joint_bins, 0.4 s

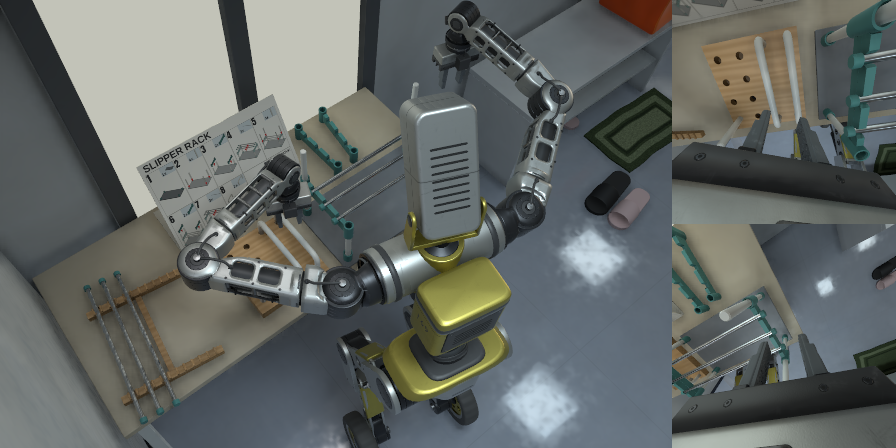R joints 108 48 -87 73 97 -110 30, 502 -328 328, -1 0 -100, -5 -100 0, 40. L joints 97 58 -90 123 97 -93 54, 363 211 202, 0 0 -100, -20 -98 0, 38. Torso joints 338. Base. Camera -472 488 1573, 48 -23 -85, -44 -90 0

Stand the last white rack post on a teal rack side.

128 128 128 128 128 128 128 92 128 128 128 128 128 128 128 87 128 137 129 175
